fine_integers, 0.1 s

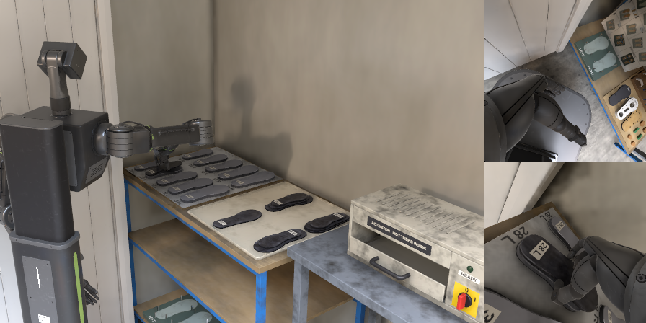R 569 -99 872, 11 -5 -99, 54 84 1, 30, tips 13 11 92, 13 69 93, 5 38 53, -8 36 47, -19 35 42. L 155 11 470, -3 -88 -48, -53 -39 75, 81, tips 13 10 103, 18 -89 104, 3 -90 105, -10 -90 102, -24 -88 86. Base. Camera -1529 -1186 1804, 88 31 -36, 33 -94 0
56940,-9863,87193,8598,28964,-307,3001,1332,1102,9152,1303,6912,9299,550,3814,5275,-812,3559,4677,-1857,3520,4247,15474,1062,47043,20014,-5940,3114,8060,1272,1036,10330,1772,-8905,10425,338,-8954,10525,-1049,-9012,10210,-2361,-8790,8572,0,0,0

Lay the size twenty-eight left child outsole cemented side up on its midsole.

56913,-9856,86417,8593,28944,-307,2905,1332,1002,9152,1303,6912,9399,549,3816,5267,-818,3573,4665,-1842,3519,4240,15478,1049,47045,20027,-5946,3115,8060,1260,1035,10330,1775,-8904,10425,338,-8954,10525,-1056,-9011,10210,-2368,-8788,8574,-1,18,0
